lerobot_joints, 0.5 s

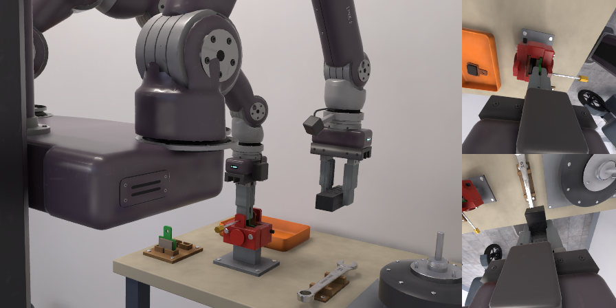R joints 10 18 36 98 1 28 -12, 415 -251 211, 1 1 -100, 1 -100 -1, 31. L joints -26 41 46 53 0 39 -64, 477 -16 121, 0 0 -100, -100 0 0, 4. Torso joints 820. Base. Camera -443 -603 427, 81 56 -16, 57 -82 4
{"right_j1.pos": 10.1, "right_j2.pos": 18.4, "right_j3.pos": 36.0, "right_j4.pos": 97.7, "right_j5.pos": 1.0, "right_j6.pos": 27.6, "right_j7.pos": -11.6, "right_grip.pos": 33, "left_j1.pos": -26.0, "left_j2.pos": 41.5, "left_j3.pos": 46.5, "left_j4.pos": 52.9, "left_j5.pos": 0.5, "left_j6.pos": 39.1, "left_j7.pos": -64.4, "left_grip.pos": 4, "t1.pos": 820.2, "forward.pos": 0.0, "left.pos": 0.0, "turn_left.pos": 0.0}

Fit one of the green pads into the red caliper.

{"right_j1.pos": 10.1, "right_j2.pos": 18.4, "right_j3.pos": 36.0, "right_j4.pos": 97.6, "right_j5.pos": 1.0, "right_j6.pos": 27.6, "right_j7.pos": -11.5, "right_grip.pos": 0, "left_j1.pos": -25.9, "left_j2.pos": 42.5, "left_j3.pos": 46.3, "left_j4.pos": 52.4, "left_j5.pos": 0.5, "left_j6.pos": 38.8, "left_j7.pos": -64.5, "left_grip.pos": 0, "t1.pos": 820.1, "forward.pos": 0.1, "left.pos": 0.0, "turn_left.pos": 0.0}
